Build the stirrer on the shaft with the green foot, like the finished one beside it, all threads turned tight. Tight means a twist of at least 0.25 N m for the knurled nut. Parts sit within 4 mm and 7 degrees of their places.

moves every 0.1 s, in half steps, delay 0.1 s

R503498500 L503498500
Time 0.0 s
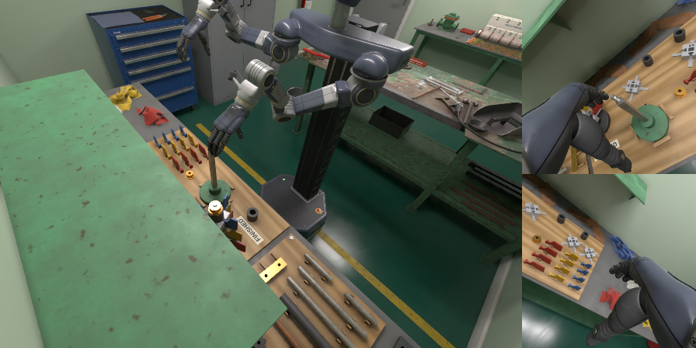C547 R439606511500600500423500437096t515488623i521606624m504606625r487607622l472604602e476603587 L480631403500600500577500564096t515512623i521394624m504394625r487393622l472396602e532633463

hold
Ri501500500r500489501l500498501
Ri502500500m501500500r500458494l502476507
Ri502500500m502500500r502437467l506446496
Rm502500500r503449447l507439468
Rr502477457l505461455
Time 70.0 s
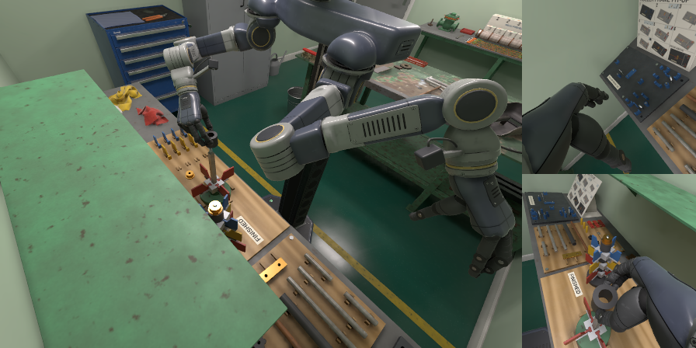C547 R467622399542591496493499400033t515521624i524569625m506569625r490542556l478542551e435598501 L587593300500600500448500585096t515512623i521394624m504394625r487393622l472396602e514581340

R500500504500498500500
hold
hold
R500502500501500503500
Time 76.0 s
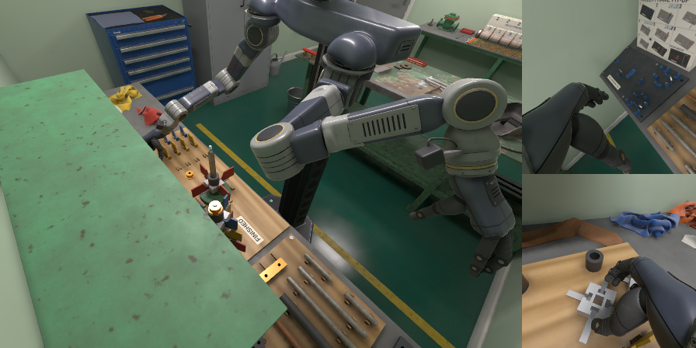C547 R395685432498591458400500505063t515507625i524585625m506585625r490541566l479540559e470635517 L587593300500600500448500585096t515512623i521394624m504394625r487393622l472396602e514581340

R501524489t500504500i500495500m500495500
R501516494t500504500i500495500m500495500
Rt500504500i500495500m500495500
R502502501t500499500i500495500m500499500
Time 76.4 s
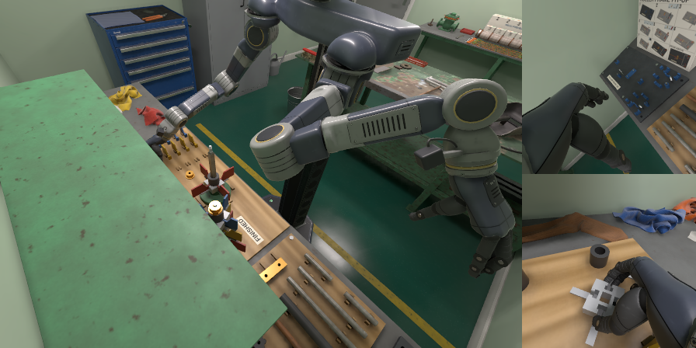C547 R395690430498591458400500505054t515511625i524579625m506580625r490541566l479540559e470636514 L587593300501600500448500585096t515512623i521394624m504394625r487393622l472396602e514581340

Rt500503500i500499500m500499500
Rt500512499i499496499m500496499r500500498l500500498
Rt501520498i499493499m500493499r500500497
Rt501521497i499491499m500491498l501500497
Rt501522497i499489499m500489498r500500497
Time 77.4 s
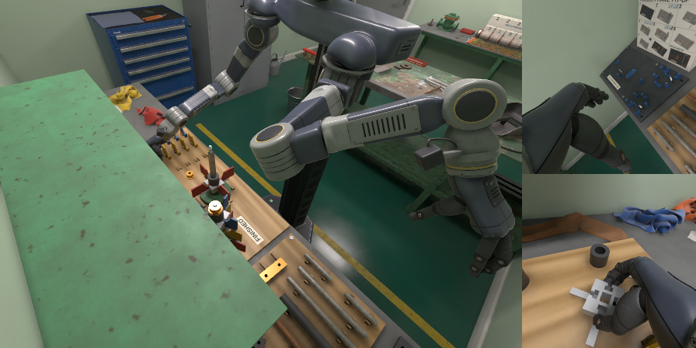C547 R395690430498591458400500505050t514513625i523578626m506578625r490540560l479540555e470636514 L587593300501600500448500585096t515512623i521394624m504394625r487393622l472396602e514581340

R546410483498480499500e486480529
R566402474498472499500e483476530
R575402470500470500500t503521496r499501498l500501498e479474525
R576404468500468500500e473472518
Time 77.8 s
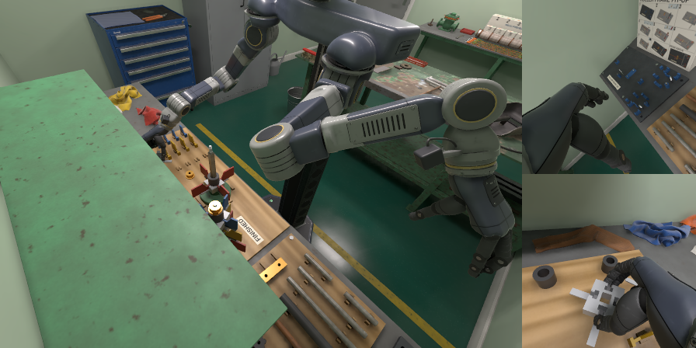C547 R405673426504591458400500491050t514513625i523577626m506578625r490541558l479541553e468633519 L587593300501600500448500585096t515512623i521394624m504394625r487393622l472396602e514581340

R578406467498468499500e468472511
R580408468498470499500t503521497r500502499e462470504
R583408467498472499500e458470495
R583408467498472499500e454468484
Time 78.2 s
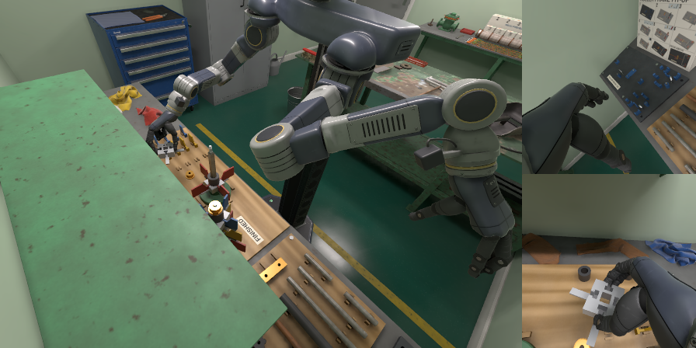C547 R422654419513591460405500469050t515513624i523578626m506578625r490542556l478542551e462627522 L587593300501600500448500585096t515512623i521394624m504394625r487393622l472396602e514581340

R583412467499472497500e452466476
R586414466499474497500e448464466
R589418463499476497500e447466454
R593428461498476499500e450466442
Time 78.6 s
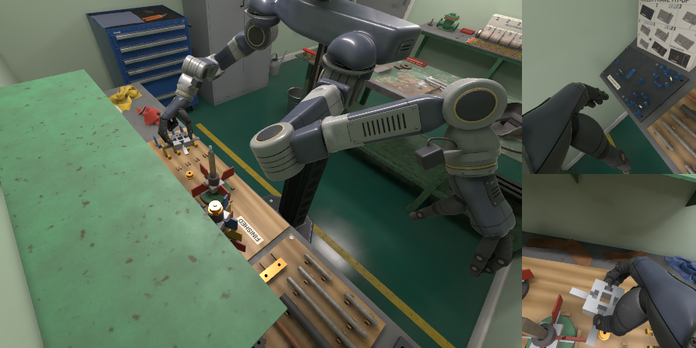C547 R438637413521590462412501453050t515512624i523578626m506578625r490543556l478542551e452620517 L587593300501600500448500585096t515512623i521394624m504394625r487393622l472396602e514581340

R593448456500476500500e457472434
R589470455499478502500e466480428
R569490463499484502500e481490444
R543502476501492503500e492496463
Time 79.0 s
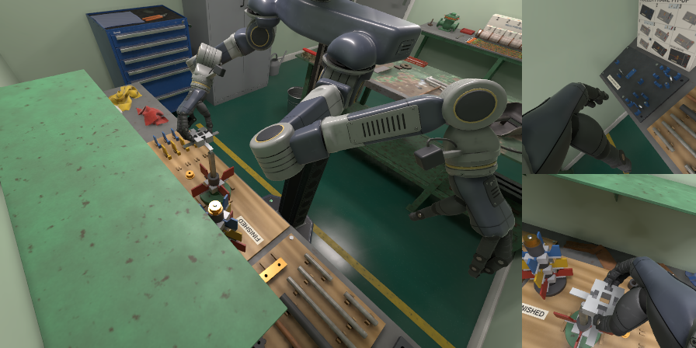C547 R461624403528590467423500436050t515512624i523578626m506578625r490543556l478542551e443614503 L587593300501600500448500585096t515512623i521394624m504394625r487393622l472396602e514581340

R518504491e497498483
hold
hold
hold
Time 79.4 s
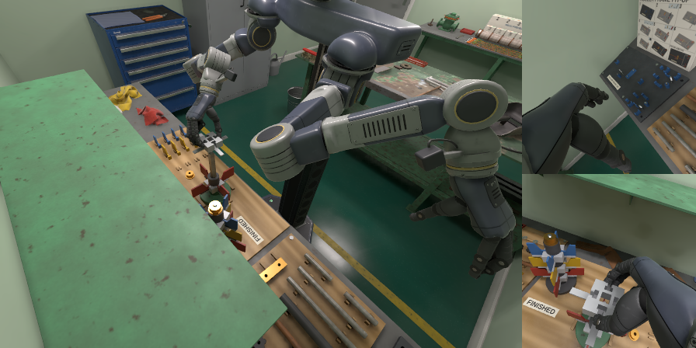C547 R466625399528591469425500434050t515512624i523578626m506578625r490543556l478542551e442614498 L587593300500600500448500585096t515512623i521394624m504394625r487393622l472396602e514581340

hold
hold
R501500503
R501504503497500501500
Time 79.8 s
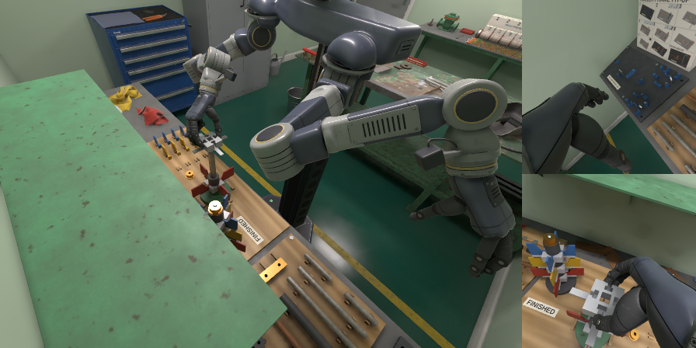C547 R466625399528591468425500434050t515512624i523578626m506578625r490543556l478542551e442614498 L587593300500600500448500585096t515512623i521394624m504394625r487393622l472396602e514581340

R501512503
R501520503
R500524504
R500526504
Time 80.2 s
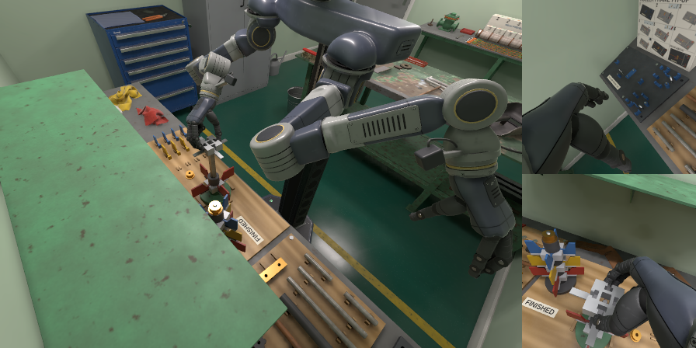C547 R466629399528591468425499433050t515512624i523578626m506578625r490543556l478542551e444616499 L587593300500600500448500585096t515512623i521394624m504394625r487393622l472396602e514581340

R501524503
R501522503
R500522504e508508511
R503530504e509510513
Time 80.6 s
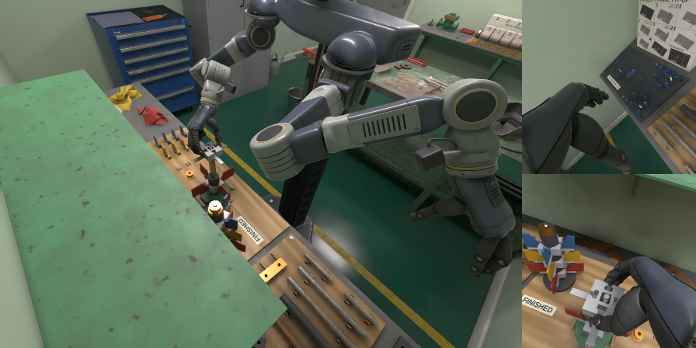C547 R466635399528590467425499434050t515512624i523578626m506578625r490543556l478542551e447620502 L587593300500600500448500585096t515512623i521394624m504394625r487393622l472396602e514581340

R501556503e523522522
R501582503e537532529
R501594503e541534529
R503590504e537528525
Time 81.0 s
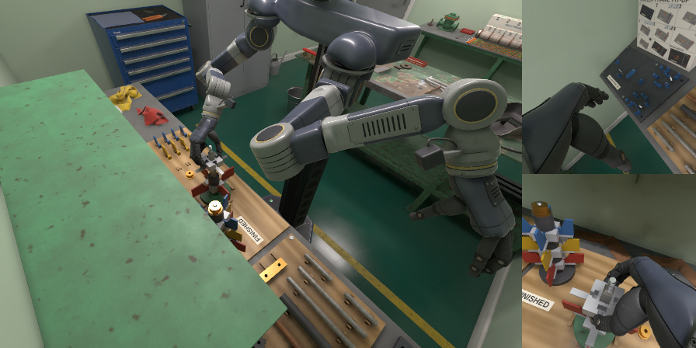C547 R466650399528590468425499434050t515512624i523577626m506577625r490543556l478542551e452625507 L587593300500600500448500585096t515512623i521394624m504394625r487393622l472396602e514581340

R503564504e523516516
R501532503
R501514503
R501506503
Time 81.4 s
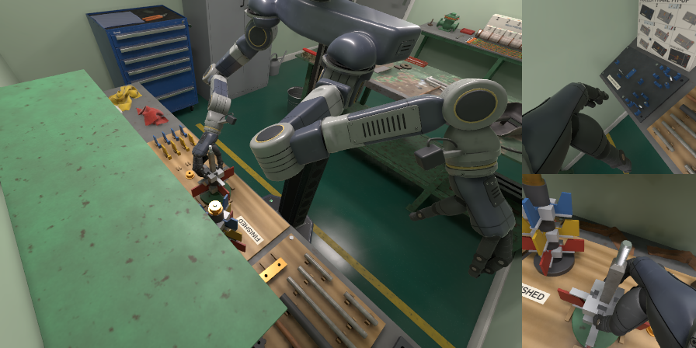C547 R466662399528590468425499433050t515512624i523577626m506577625r490543556l478542551e458629511 L587593300501600500448500585096t515512623i521394624m504394625r487393622l472396602e514581340

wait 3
R501500503t502516498i500492499m499492498
Rt501506500i500497500m500497500
R500498504t500499500i500501500m500501500
R500496504t500498500i500502500m500502500
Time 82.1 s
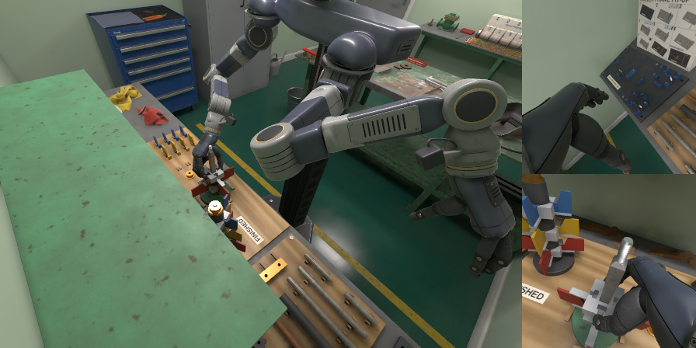C547 R466663399527590467425499433052t516511624i524578626m506578626r490543556l478542551e458629511 L587593300500600500448500585096t515512623i521394624m504394625r487393622l472396602e514581340

R499490506t500497500i500503500m500503500
R497480510t500496500i500504500m500504500
R493472514t500495500i500507500m500507500r500498504l500500503
R490466515t500498500i500505500m500505500r500499503l500499503
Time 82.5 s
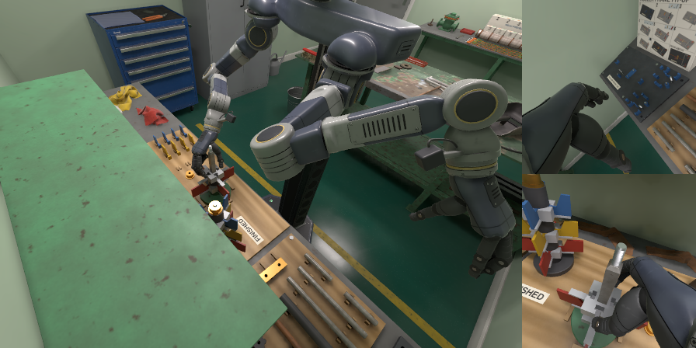C547 R465660400528590468425499434060t516508624i524582626m506582626r490543556l478542551e458628512 L587593300500600500448500585096t515512623i521394624m504394625r487393622l472396602e514581340

R491468513r500498507l501498506
R495476511t499501500r500499504l500499503
Rr500500504l500500503
R501496503r500500502l500500502
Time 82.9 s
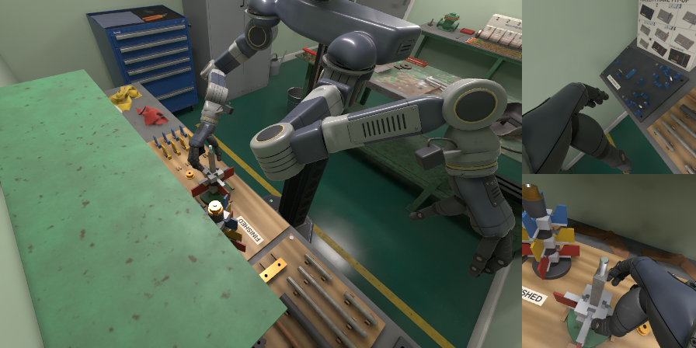C547 R463654402527590467425499434065t515506624i524586626m506586626r490541562l478540556e456626513 L587593300500600500448500585096t515512623i521394624m504394625r487393622l472396602e514581340

Rt500501500r500500502
Rr500500502
Rr500500502l500500501
Rr500499501
R500500504r500499501
R500498504l501499501
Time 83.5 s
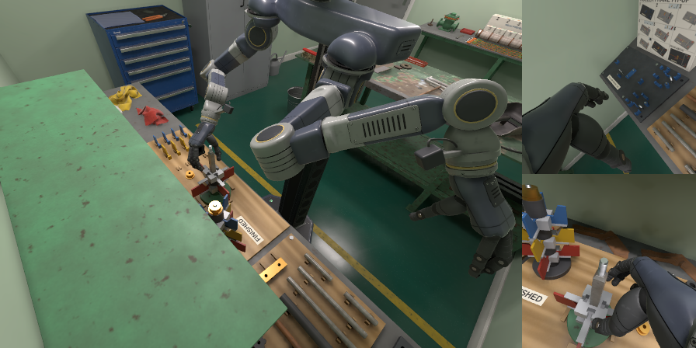C547 R463654402528590468425499434064t515507624i524586626m506586626r490541566l478540559e455626513 L587593300500600500448500585096t515512623i521394624m504394625r487393622l472396602e514581340

hold
hold
hold
R488500510502498501500t500508500i500493500m500491500
R475500519504496500500t500512500i500490500m500488500e483476516
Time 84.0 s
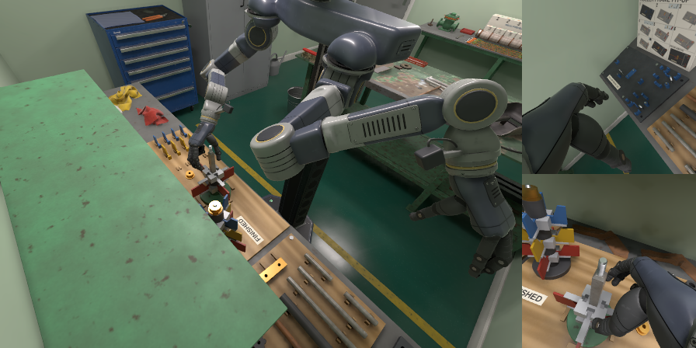C547 R463654402528590468425499434064t515507624i524586626m506586626r490540566l479539560e455626513 L587593300500600500448500585096t515512623i521394624m504394625r487393622l472396602e514581340

R451502536505494498500t500511500i500489500m500488500e478458531
R432506552508494497500t500510500i500487500m500487500
R420510563506494496500t500510500i500494500m500494500
R418512567502494496500t500508500i500493500m500494500
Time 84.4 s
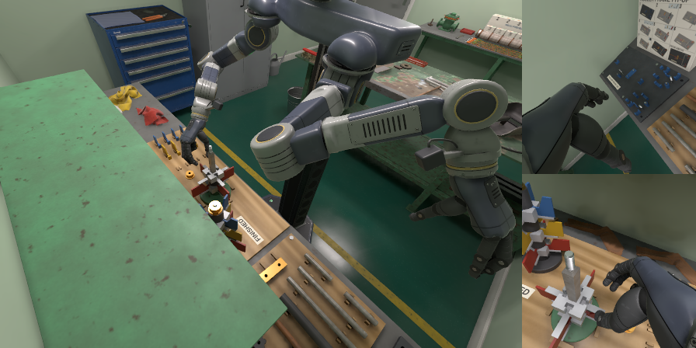C547 R453655409529592473428503431038t515520625i524573626m506572626r490540566l479539560e452618520 L587593300500600500448500585096t515512623i521394624m504394625r487393622l472396602e514581340

R419516570499496497500t500502499i500496499m500497499e507454559
R421522570t501507498i499492498m500493498r500500498l500501498
R423526571498500499500t500502499i500498499m500498499r500500499l500501500
R425530570496500498500t500507499i500497500m500497499r500500499l500500499
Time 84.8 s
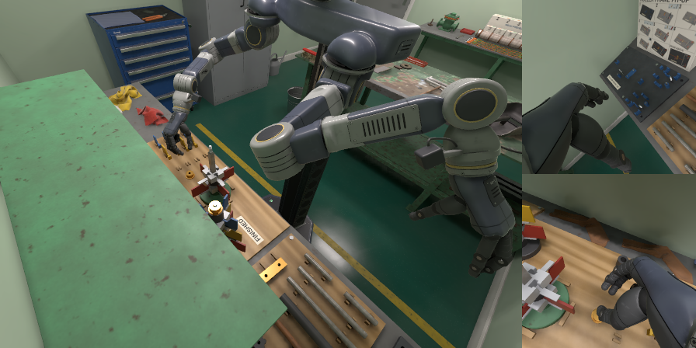C547 R435659423532591475430505429023t515527624i523565625m506565625r490540566l479539559e453609533 L587593300500600500448500585096t515512623i521394624m504394625r487393622l472396602e514581340

R428534569496502500500t499498501i501502501m500503501r500500501l500500501
R427536571496504503500t500501500i500500501m500501500
R429538572498506504500t500497501i500502500m500503501l500500501e521512512
R432540571498506504500e518516504
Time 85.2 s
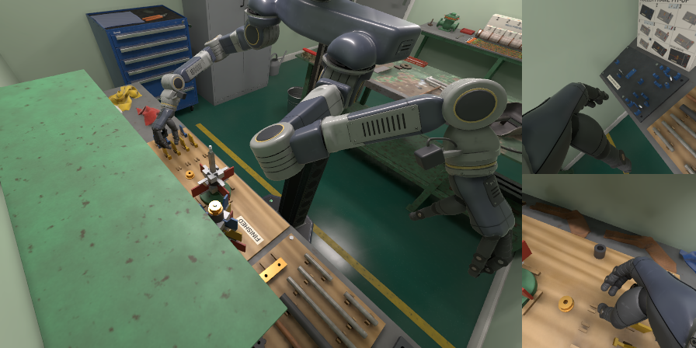C547 R418666438532590471429503430020t515530624i524564625m506565625r490540566l479539559e459609539 L587593300500600500448500585096t515512623i521394624m504394625r487393622l472396602e514581340

R434540570498504504500e516522499
R442536565498504504500e512522493
R458526549e506516492
R476516531e501508494
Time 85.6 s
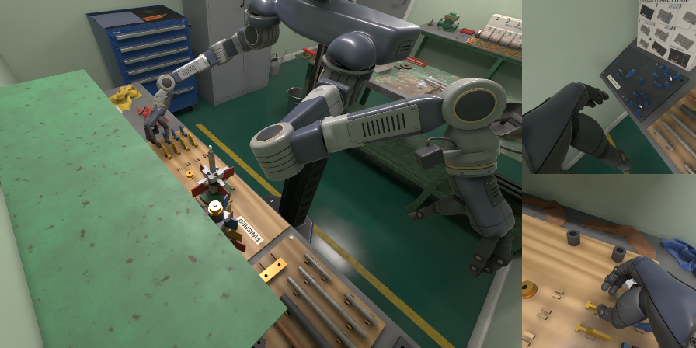C547 R403675453529590469426500433023t515528624i524565625m506566625r490540566l478539560e462613540 L587593300500600500448500585096t515512623i521394624m504394625r487393622l472396602e514581340

R490508515
hold
hold
hold
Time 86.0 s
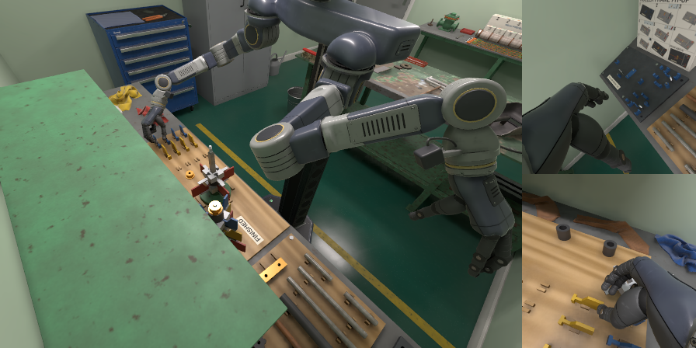C547 R400677457528591468426500433023t515528624i524566625m506566625r490540566l478539560e463614539 L587593300501600500448500585096t515512623i521394624m504394625r487393622l472396602e514581340

hold
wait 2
R503498499
hold
hold
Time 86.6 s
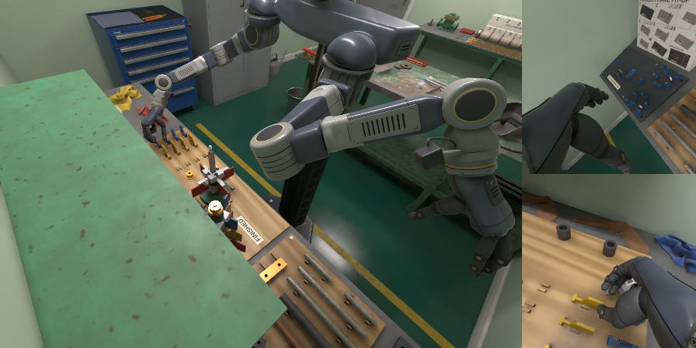C547 R400677457528591469426500433023t515528624i524566625m506566625r490540566l478539560e463614539 L587593300501600500448500585096t515512623i521394624m504394625r487393622l472396602e514581340

hold
R506514496500502500500t500505500i500496500m500495500
R512528490
R512534488t500505500i500496500m500495500
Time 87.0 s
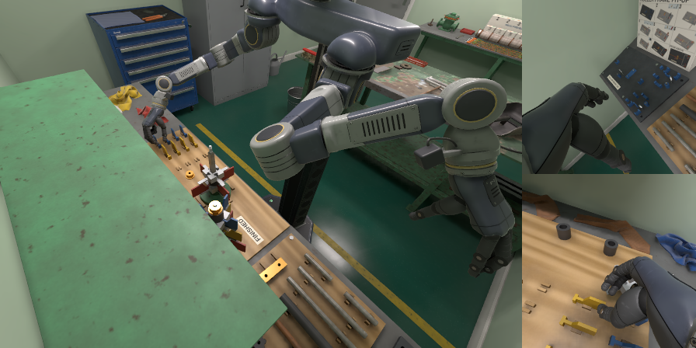C547 R400678456528591469425500433021t515529624i524565625m506565625r490540566l478539560e463615539 L587593300501600500448500585096t515512623i521394624m504394625r487393622l472396602e514581340

R512532488t500504500i500496500m500495500
R509526491t500504500i500496500m500495500
R507518495t500504500i500496500m500495500
R505508498t500504500i500496500m500495500
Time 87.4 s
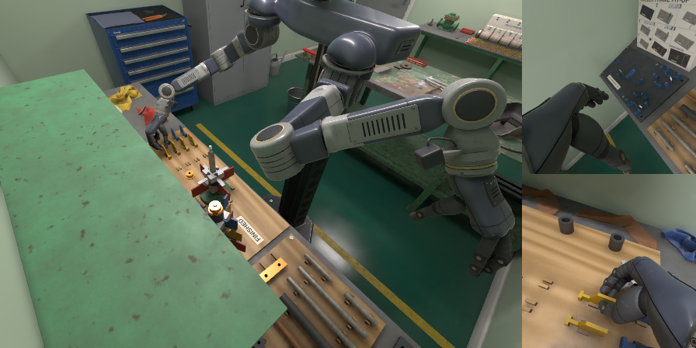C547 R402685454528591468425500434007t515536624i524559625m506557625r490540566l478539560e464619536 L587593300501600500448500585096t515512623i521394624m504394625r487393622l472396602e514581340

Rt500504500i500496500m500495500
Rt500499500i500495500m500499500
Ri500495500
Rt500504499i500499500m500497499
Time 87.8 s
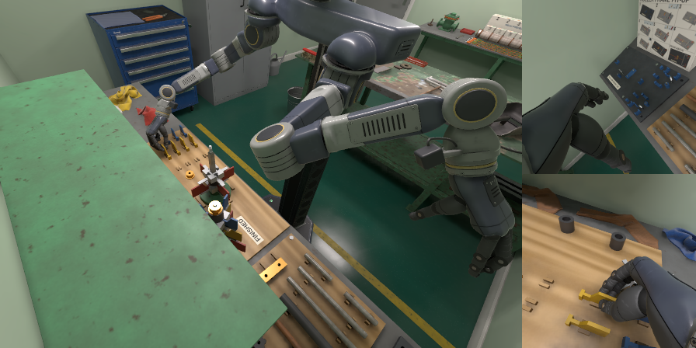C547 R403686453528591468425500434003t515536625i524554626m506554626r490540566l478539560e464619536 L587593300500600500448500585096t515512623i521394624m504394625r487393622l472396602e514581340

Rt500511497i499499499m500494498r500500499l501500499
Rt501516495i498497498m499493497r500500497l501500497
R502498501t501516494i498494497m499492496
R502494501r500500497l501500497
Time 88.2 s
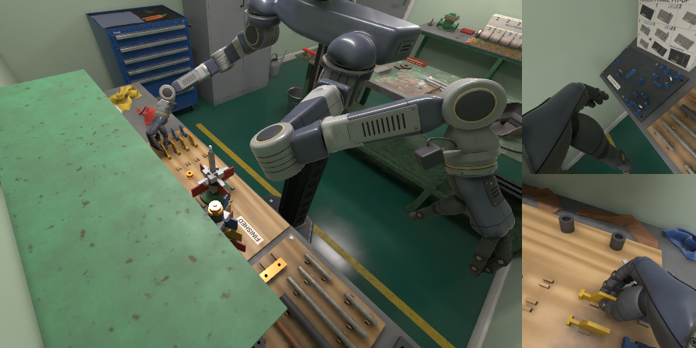C547 R403686453528591468425500434001t515539624i523555625m506554626r490540564l479539558e464619536 L587593300501600500448500585096t515512623i521394624m504394625r487393622l472396602e514581340

R502486501499498502500t501514495i499493497r500500497l500500498
R507472499499492502500r500500497l500500498e492484507
R516458494500480500500r500500497l500500498
R532452489500458500500
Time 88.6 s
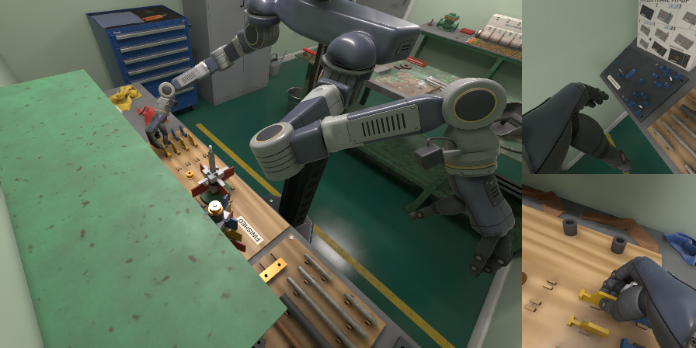C547 R403683453528591469427499432000t515539624i524554625m506554626r490540561l479539555e464618537 L587593300501600500448500585096t515512623i521394624m504394625r487393622l472396602e514581340

R546452483500438500500m499492496r500501497l500501498
R554456480502428501500e453472477
R558460477502426501500e448470470
R560464478502426501500r499501499l500501498e449472464
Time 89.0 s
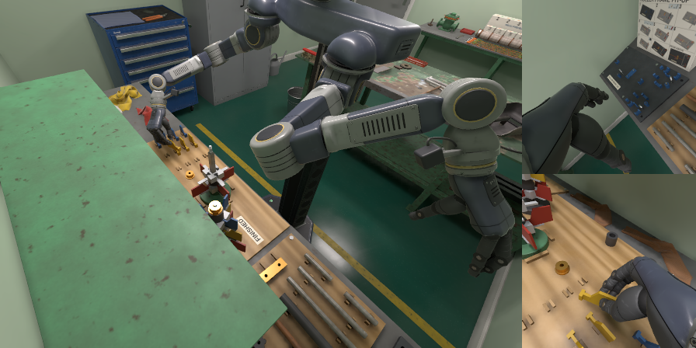C547 R414673450539591487467500406000t515539624i524554625m506553626r490541558l479540553e457613535 L587593300501600500448500585096t515512623i521394624m504394625r487393622l472396602e514581340

R564466478502424501500e450474457
R567470477502424501500e451476449
R569472478501424503500r500501499l500501499e457476448
R570476479501424503500e460478445
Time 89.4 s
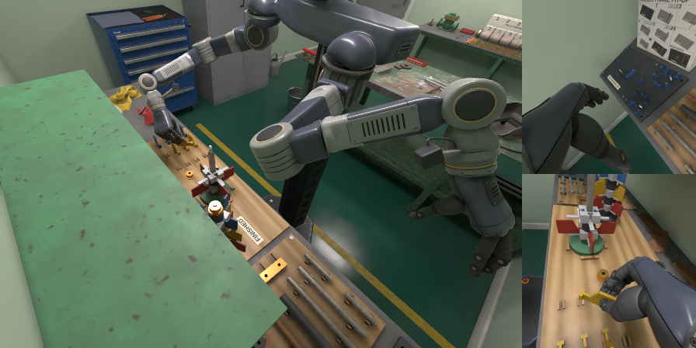C547 R428666446538592510523501403000t515539624i524554625m506553626r490541557l478541551e447607526 L587593300501600500448500585096t515512623i521394624m504394625r487393622l472396602e514581340

R572478480501424503500e462480441
R575480479501424503500e465480436
R573482478501426503500e469482431
R573486478501426503500e474484425
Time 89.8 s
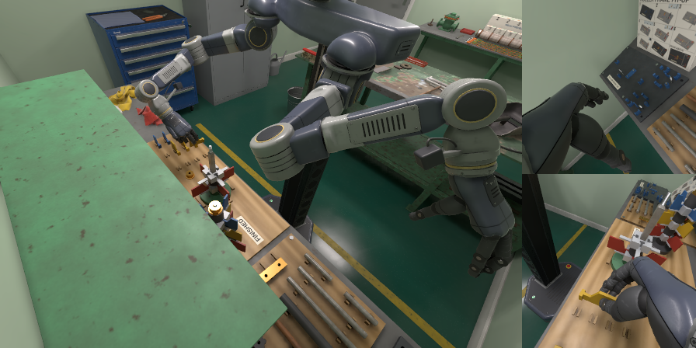C547 R443662442524593529573503431000t515539624i524554625m506553626r490542556l478542551e439602514 L587593300501600500448500585096t515512623i521394624m504394625r487393622l472396602e514581340

R571486477500424504500e477484420
R569484478498424504500e481484415
R566486479499424502500e488484412
R562486477501426503500e495484406
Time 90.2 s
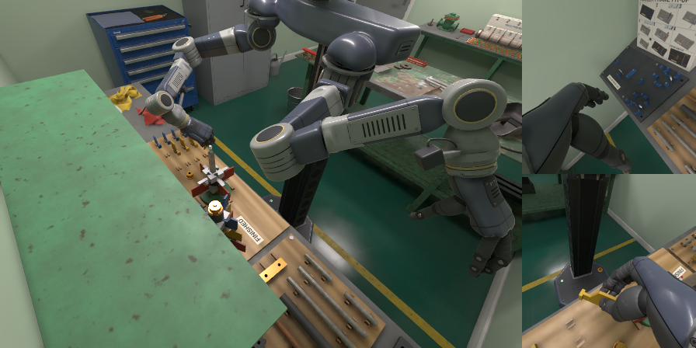C547 R455659438504593536597505475000t515539624i524554625m506553626r490542556l478542551e435599497 L587593300501600500448500585096t515512623i521394624m504394625r487393622l472396602e514581340

R559484475500426504500e501482402
R553484475500424504500e505468400
R547484476500424504500e510450393
R541482476500426504500e517440397
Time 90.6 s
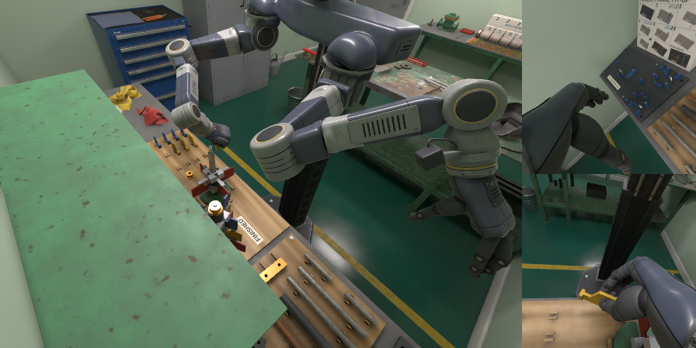C547 R468656432478593531592509539000t515539624i524554625m506553626r490542556l478542551e435594476 L587593300501600500448500585096t515512623i521394624m504394625r487393622l472396602e514581340

R535480475499426506500e526436401
R530480475499426506500e534434408
R528482474498424504500e541434416
R524484474499424502500e543446425
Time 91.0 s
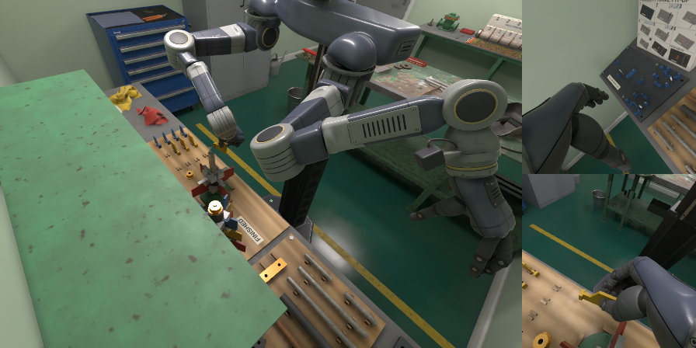C547 R475652425461591513556512582000t515539624i524554625m506553626r490542556l478542551e440580455 L587593300501600500448500585096t515512623i521394624m504394625r487393622l472396602e514581340

R517486475500426504500e542462442
R512488475503426504500t500514495m500491495r500501500e538472454
R508490475503424504500e534476463
R507494477505424503500e531484468
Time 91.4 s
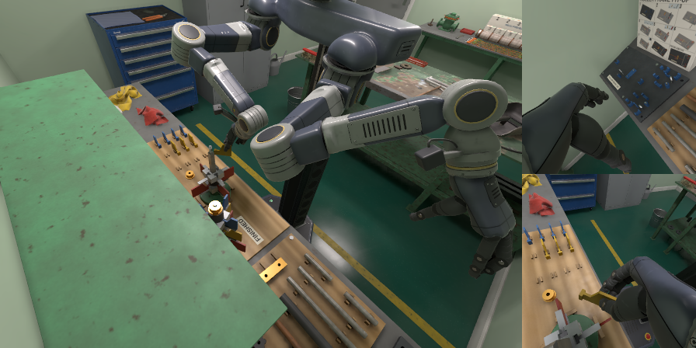C547 R478649418459591490502512599000t515539624i524554625m507553625r490543556l478542551e450571442 L587593300500600500448500585096t515512623i521394624m504394625r487393622l472396602e514581340

R504496478507426504500e528482474
R502502479509430504500e527484477
R499506479510434507500
R500508487510450507500
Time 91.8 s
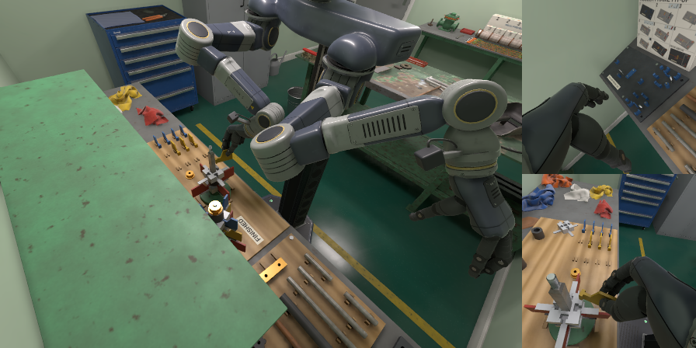C547 R479649411466590475450505586000t515539624i524554625m507553625r490543556l478542551e456567436 L587593300500600500448500585096t515512623i521394624m504394625r487393622l472396602e514581340

R501506494506470505500
R500502500504486502500
R499500502
hold
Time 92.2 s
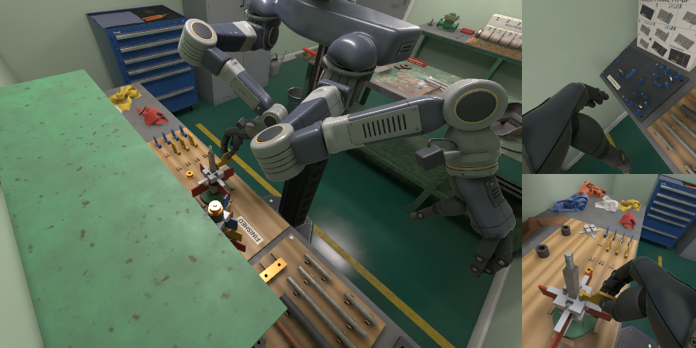C547 R479650409469591472433500574000t515539624i524554625m507553625r490543556l478542551e459566434 L587593300500600500448500585096t515512623i521394624m504394625r487393622l472396602e514581340

hold
hold
R503498504499500502500
R501500503501498503500
R500506504504494506500
